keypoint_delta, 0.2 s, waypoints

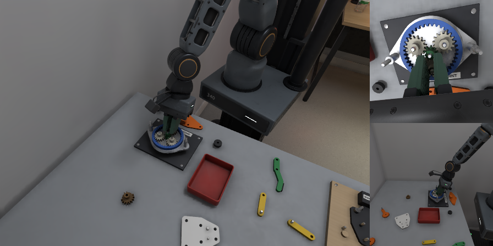R -16 499 441, -15 94 -30, -90 0 45, 11. Base. Camera 566, 4 74 67, 100 -5 0

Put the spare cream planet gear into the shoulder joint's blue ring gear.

R500502500496501502504501498 B500500500
